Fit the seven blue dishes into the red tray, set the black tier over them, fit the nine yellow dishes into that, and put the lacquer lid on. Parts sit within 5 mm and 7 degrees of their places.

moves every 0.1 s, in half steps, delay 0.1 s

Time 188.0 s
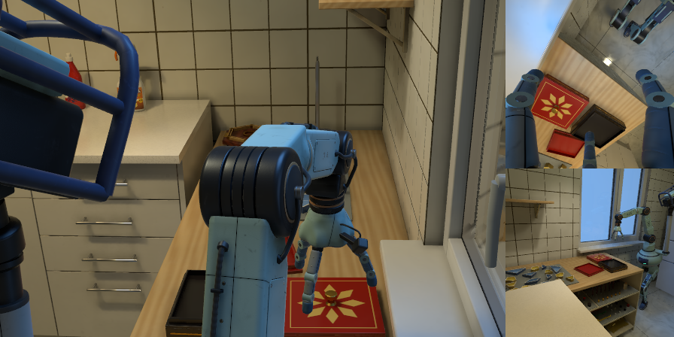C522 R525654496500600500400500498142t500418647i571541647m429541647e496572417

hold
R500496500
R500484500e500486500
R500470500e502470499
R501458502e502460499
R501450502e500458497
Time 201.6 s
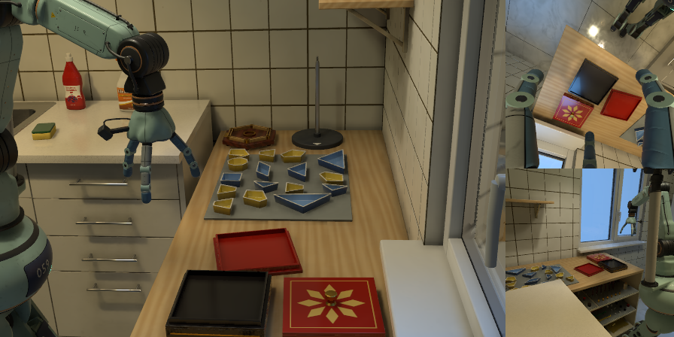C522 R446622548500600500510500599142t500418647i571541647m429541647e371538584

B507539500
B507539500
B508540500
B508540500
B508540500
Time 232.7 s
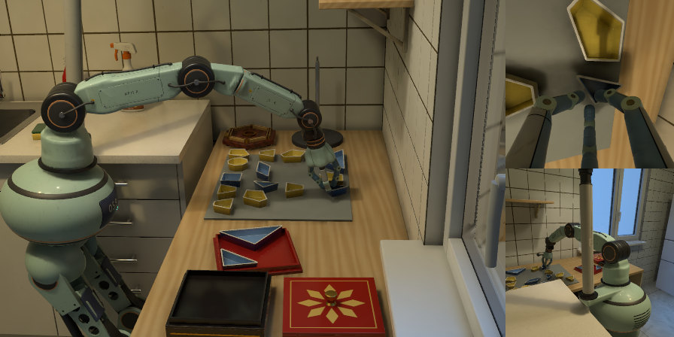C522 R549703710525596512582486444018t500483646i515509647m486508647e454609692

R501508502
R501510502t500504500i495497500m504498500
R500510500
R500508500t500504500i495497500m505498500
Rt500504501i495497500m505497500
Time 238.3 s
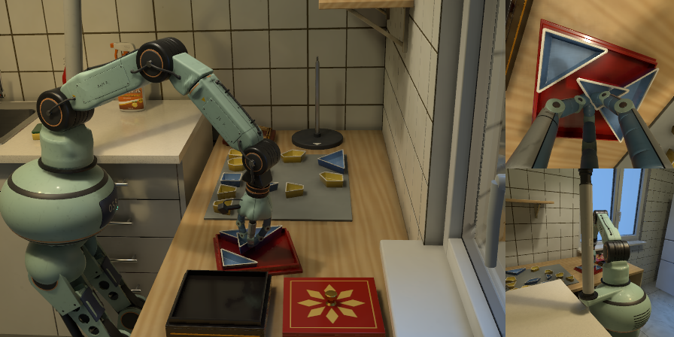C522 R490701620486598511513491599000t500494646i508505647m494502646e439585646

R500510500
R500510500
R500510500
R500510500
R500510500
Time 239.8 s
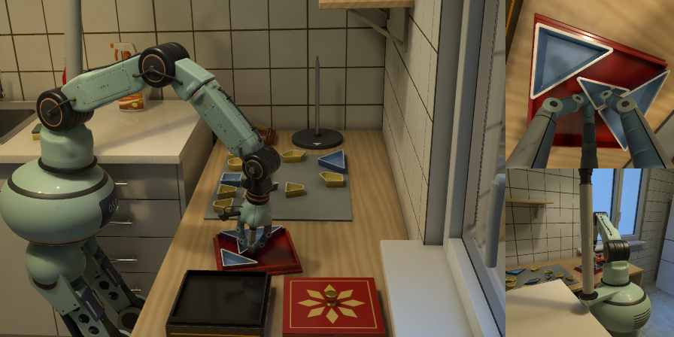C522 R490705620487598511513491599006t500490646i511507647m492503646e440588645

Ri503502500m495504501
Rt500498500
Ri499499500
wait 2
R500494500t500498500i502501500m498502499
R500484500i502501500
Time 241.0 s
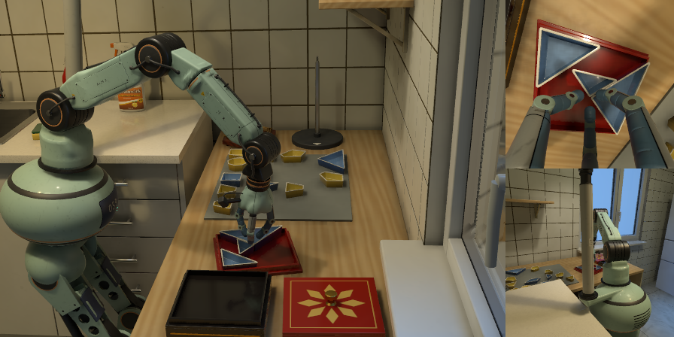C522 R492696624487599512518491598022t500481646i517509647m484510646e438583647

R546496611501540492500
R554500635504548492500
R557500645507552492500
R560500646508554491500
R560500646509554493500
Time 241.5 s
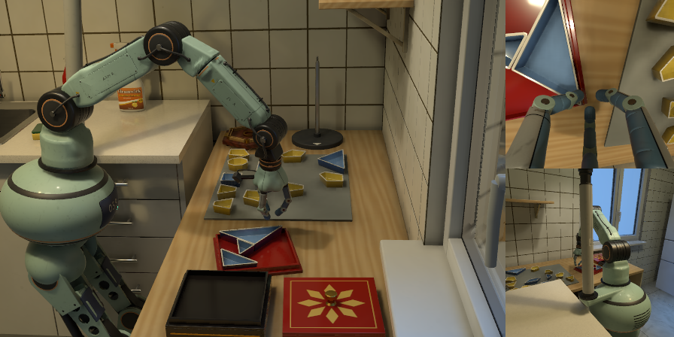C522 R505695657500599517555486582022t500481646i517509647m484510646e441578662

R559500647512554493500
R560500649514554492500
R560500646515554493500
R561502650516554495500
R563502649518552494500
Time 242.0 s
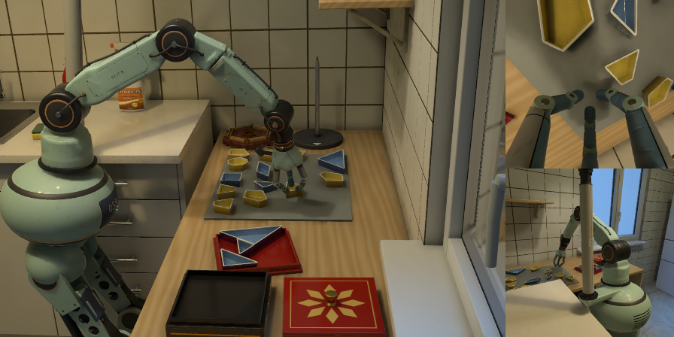C522 R522695697516596524587475543022t500481646i517509647m484510646e445580680

R563502649521552494500
R561500650522552496500
R560500649523550497500
R561502647525550496500
R559504641525548496500
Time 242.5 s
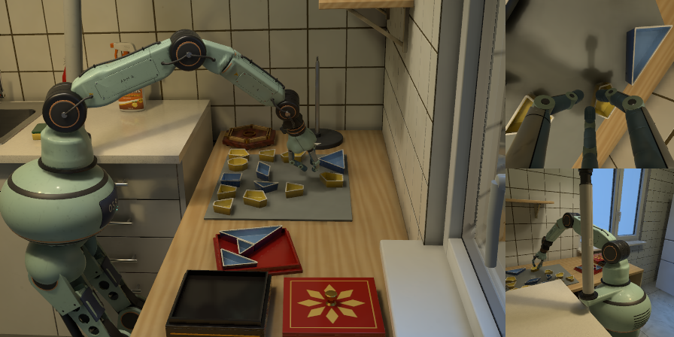C522 R539695738530591530595470493022t500481646i517509647m484510646e448591699

R553508626523540497500
R541512602520532497500
R528516565514522499500
R515516532509510498500
R506512511
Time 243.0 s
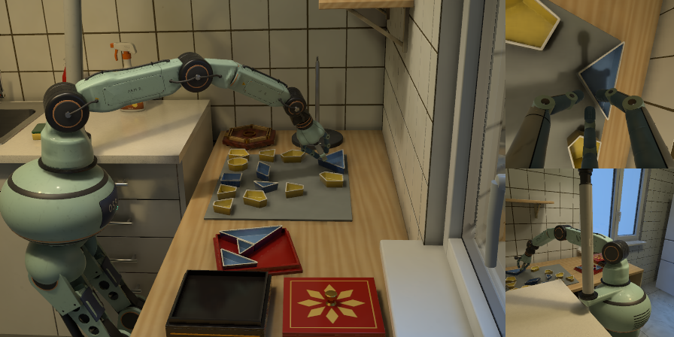C522 R550698764540585533588474461022t500481646i517509647m484510646e450611714

R504504502
hold
hold
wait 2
R500500500500502500500
hold
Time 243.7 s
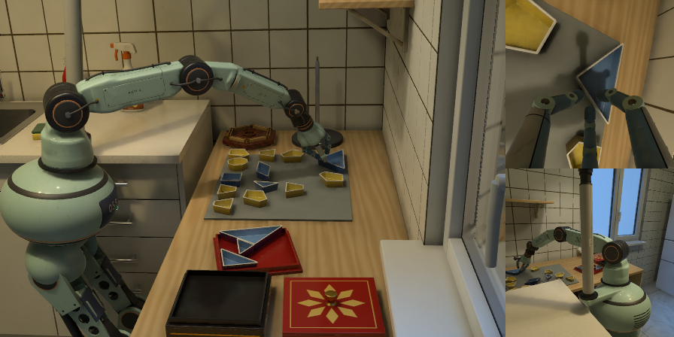C522 R551699765541585534588474460022t500481646i517509647m484510646e450613714

hold
hold
R500502500
R501506502
R501508504
R501508504
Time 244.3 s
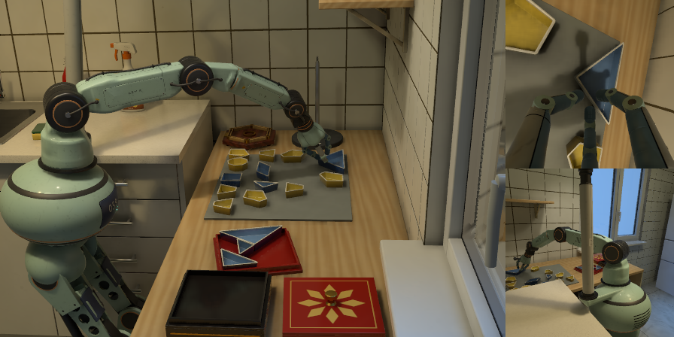C522 R551700765541585534587474459022t500481646i517509647m484510646e450613714

R500508503500502500500
R500508503
R502508503
R502510503
R501512502
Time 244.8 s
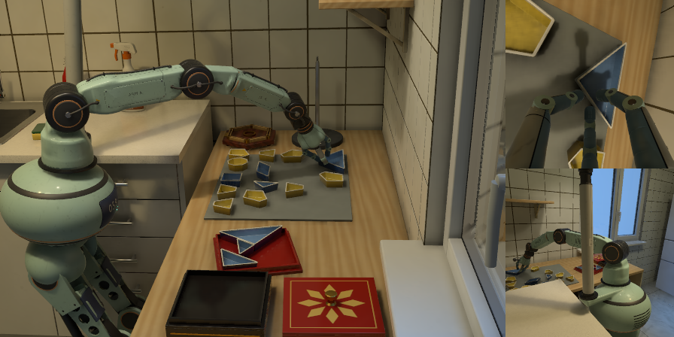C522 R551702766541585534587474459022t500481646i517509647m484510646e450616715

R501510502
R503510500
R501512502
R501512502t500504500i495498500m503498500
R502510503
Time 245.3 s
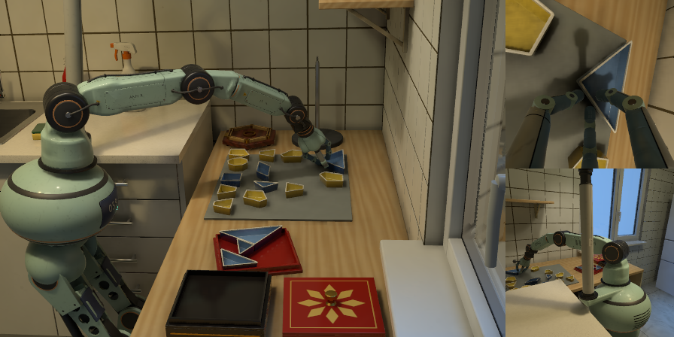C522 R551705767541585534587474459022t500481646i517509647m484510646e450620715

R503510500t500504500i495497500m503498500
Rt500504500i495497499m504498500
R500502500t500504500i495497500m504498500
Rt500504500i500499500m504498500
Rt500505500m504497500
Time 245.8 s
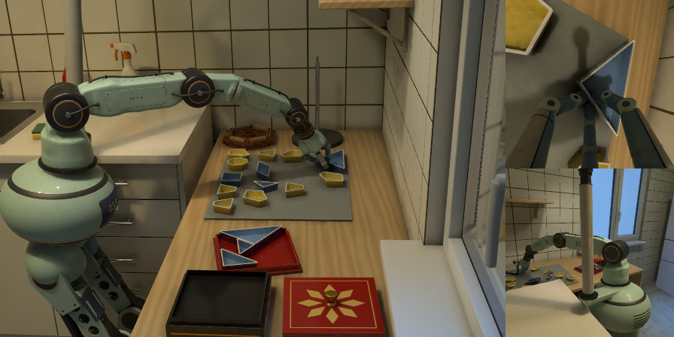C522 R552707767541585534587474459010t500488647i511507647m488507647e450623716

Rt500505500i500500499m505497500
Rt500505500m505497500
Rt500505499m506498499
Rt500505497i492495496m507497496
Rt500513492i481488488m517491487
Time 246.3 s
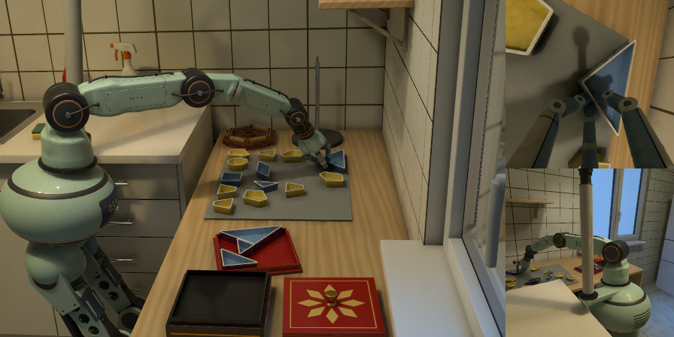C522 R552707767541585534587474459005t500493647i513508648m492504648e450623716

Rt500520486i472483479m526485478
Rt500518488i474485481m524487481
Rt500514491i480489486m519489486
hold
hold
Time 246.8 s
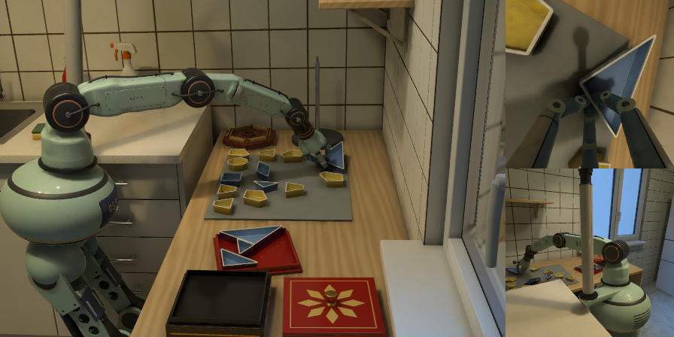C522 R552707767541585533587474459000t500494645i509506646m494503646e450623716

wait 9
R500494500
R500486500
R500466500
R500448497i481488487
R497442490t500515491i480487486m521489485
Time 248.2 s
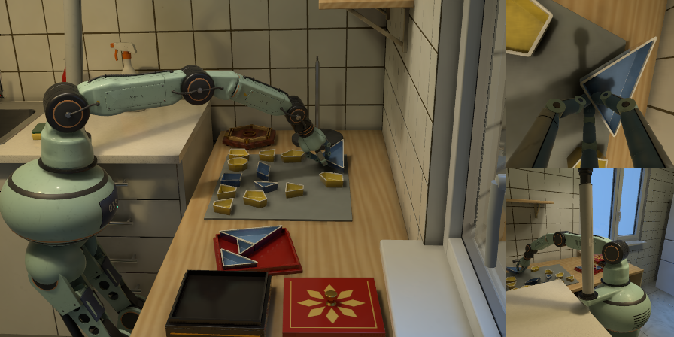C522 R552703767541585533587474459000t500494645i509506646m494503646e450620715

R492446476t500517489i477486483m523488482
R482464448497498502500t500519487i475485480m525486479
R473482417495496504500t500520487i474484479m526486478
R465494393496494505500
R458496378496494505500
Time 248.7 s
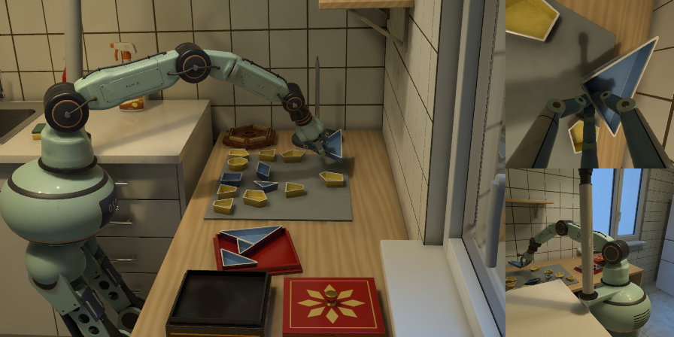C522 R548692756540586533588474460000t500495645i509506646m494503646e449601710

R455498370495494506500
R454500369495494506500
R455500370495494506500
R458500371495494506500
R459500372495494506500
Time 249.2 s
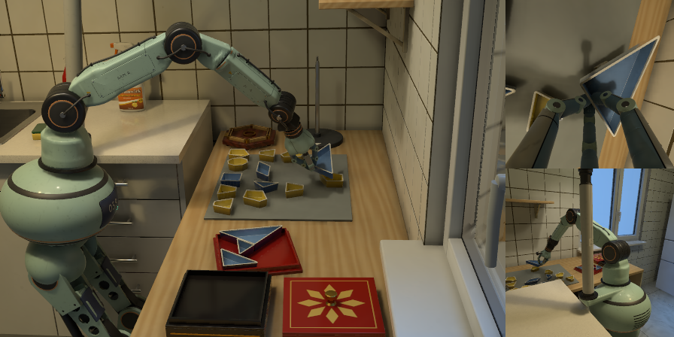C522 R536692721535588531591476466000t500495645i509506646m494503646e446584692

R456500372494494505500
R456498372494494505500t500520486
R456498372495494506500
R456500372495494506500
R458500371494494505500
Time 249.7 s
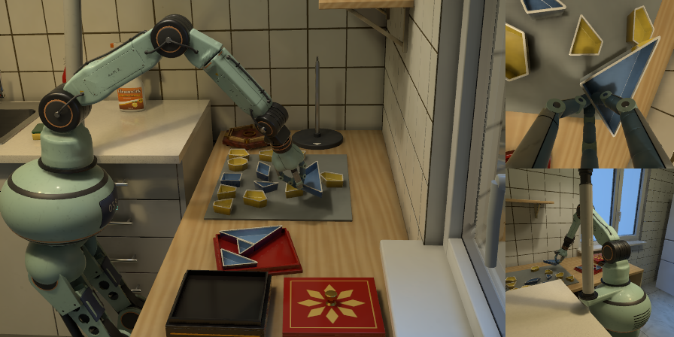C522 R524692687529591529594479472000t500495645i509506646m494503646e442576675

R458502371494494505500
R458500371494494505500
R456500372495494506500
R456500372495494506500
R458500371494494505500
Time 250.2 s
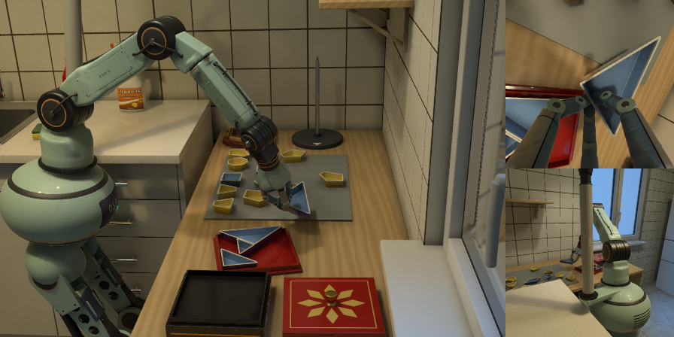C522 R512692652523594526596482478000t500495645i509506646m494503646e437574658

R460504377495494504500
R463518394495494504500
R471528414495496504500
R482528448
R492520473497500500500
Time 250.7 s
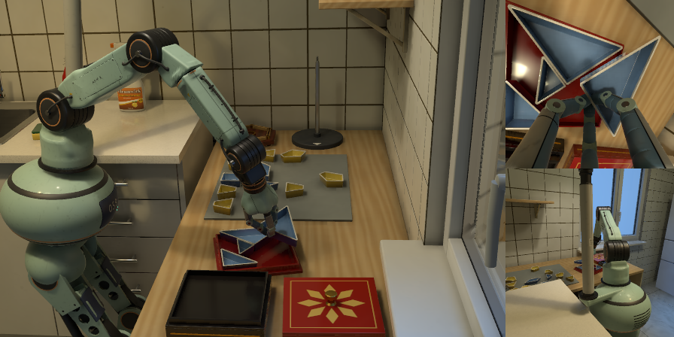C522 R501696621519595523598485484000t500495645i509506646m494503646e434579643

R495510491
hold
hold
hold
hold
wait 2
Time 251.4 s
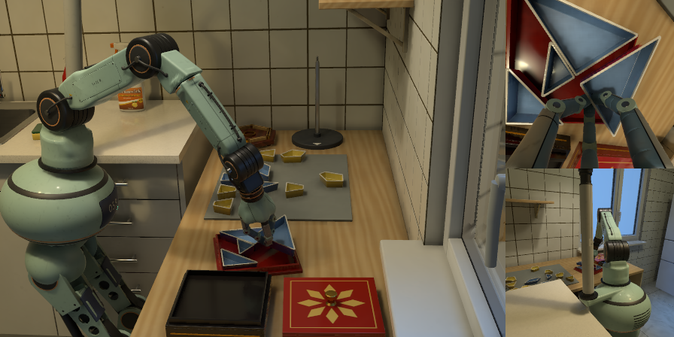C522 R500698618519596522598485485000t500495645i509506646m494503646e434581641

R500500500500498500500
R501502502497498500500
R502502503494498499500
R501502504492496499500
R500504503
R500508503497498500500
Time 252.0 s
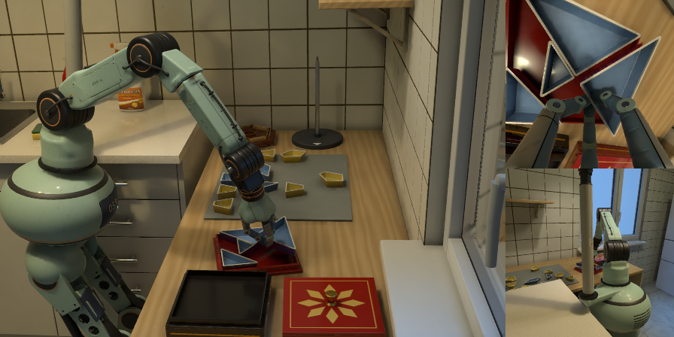C522 R500699618518597519598484487000t500495645i509506646m494503646e434581642

R500510500
R500510500
R500508500
R500508500
R500510500
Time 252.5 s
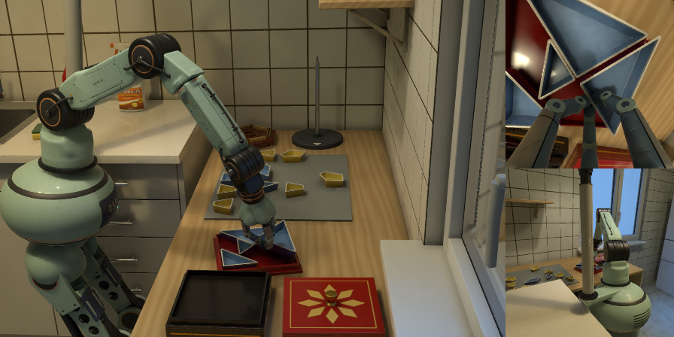C522 R500702618518597517598484488000t500495645i509506646m494503646e435582642

R500510500
R500510500
R500508500
R500508500t500520487
R500508500
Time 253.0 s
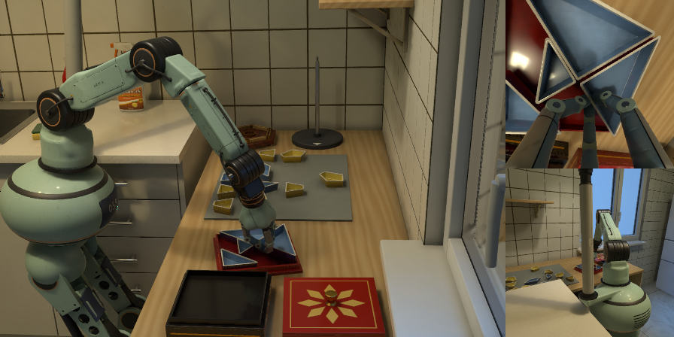C522 R500704618518597517598484488000t500495645i509506646m494503646e436584641

R500508500
hold
hold
hold
Rt500511494i486491491m514492490
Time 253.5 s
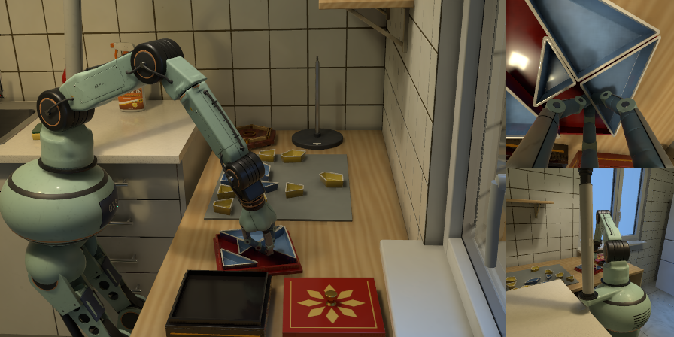C522 R500706618518597517598484488000t500495645i509506646m494503646e436585641

Rt500500499i499500500m501500500
Rt500498500i502501500m498501500
Rt500496500i503502500m497502500
Rt500493500i506503499m494504500
Rt500492500i506503499m494504500
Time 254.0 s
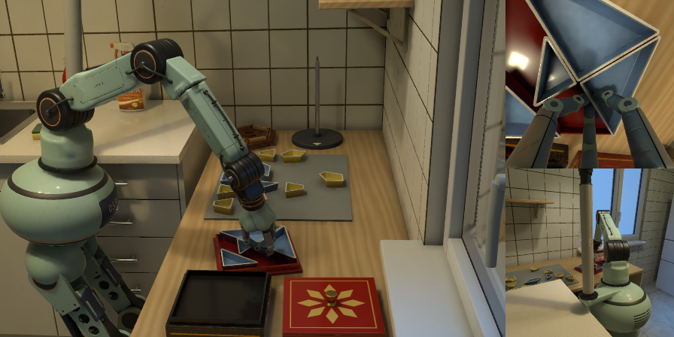C522 R500706618518597517598484488006t500491646i512507646m491504646e436585641

Rt500494501i503501501
Ri500500501
hold
hold
R500494500
R500484500
